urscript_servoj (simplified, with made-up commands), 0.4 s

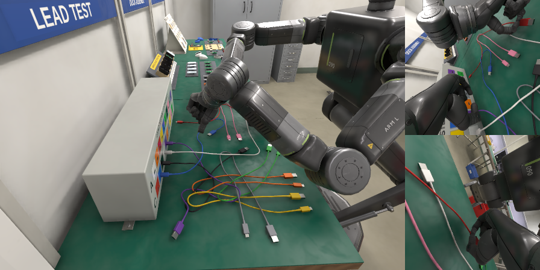R joints 93 9 -102 84 132 -84 -139, 347 52 20, -13 39 -91, -95 -31 0, 0, tips 18 37 106, 20 48 107, 7 45 63, -11 43 56, -22 42 51. L joints 54 26 -23 94 -114 88 117, 568 147 91, 41 0 -91, 0 100 0, 10, tips 18 -29 107, 18 -65 108, 6 -43 74, -10 -40 66, -21 -39 59. Torso joints 221. Base. Camera 571 688 431, -2 -83 -56, -100 4 -2
right: servoj([1.6283, 0.1638, -1.7881, 1.4575, 2.2991, -1.4629, -2.4309])
right: rq_move(255)
right: set_thumb([0.018, 0.037, 0.106])
right: set_index([0.020, 0.048, 0.107])
right: set_middle([0.007, 0.045, 0.063])
right: set_ring([-0.011, 0.043, 0.056])
right: set_little([-0.022, 0.042, 0.051])
left: servoj([0.9356, 0.4519, -0.4079, 1.6396, -1.9835, 1.5428, 2.0499])
left: rq_move(227)
left: set_thumb([0.018, -0.029, 0.107])
left: set_index([0.018, -0.065, 0.108])
left: set_middle([0.006, -0.043, 0.074])
left: set_ring([-0.010, -0.040, 0.066])
left: set_little([-0.021, -0.039, 0.059])
set_torso([0.221])
set_base([0.000, 0.000, 0.0000])

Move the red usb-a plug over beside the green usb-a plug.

right: servoj([1.5871, 0.1496, -1.8014, 1.4397, 2.2617, -1.4649, -2.4650])
right: rq_move(253)
right: set_thumb([0.020, 0.051, 0.097])
right: set_index([0.023, 0.035, 0.096])
right: set_middle([0.006, 0.045, 0.063])
left: set_ring([-0.010, -0.040, 0.065])
set_base([0.000, 0.000, -0.0001])
